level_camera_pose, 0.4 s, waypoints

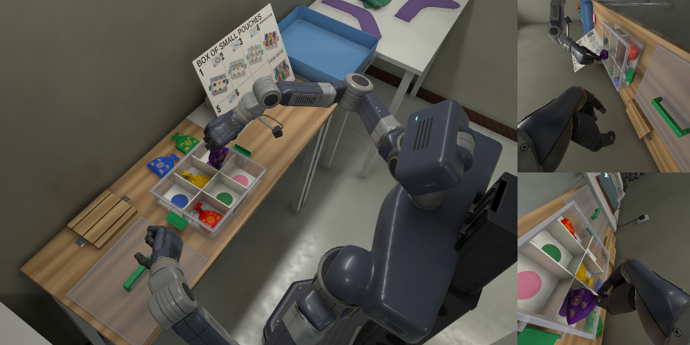R -49 969 817, -37 90 21, -63 -8 -77, 0, tips 14 35 125, 17 51 125, 6 43 69, -10 41 62, -21 40 56. L -178 894 450, -72 58 39, -47 0 -88, 24, tips 15 -20 124, 15 -74 126, 6 -43 74, -10 -40 66, -21 -39 60. Base. Camera 1086, 7 79 60, 100 -9 0
R488742454463590521437492423000t500500500i500500500m500500500r500500500l500500500 L455723363428558539453500412024t500500500i500500500m500500500r500500500l500500500 B500500500

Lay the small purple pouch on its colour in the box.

R489752453463590521437492423000t502505498i501496499 L455723363428558538453500412024
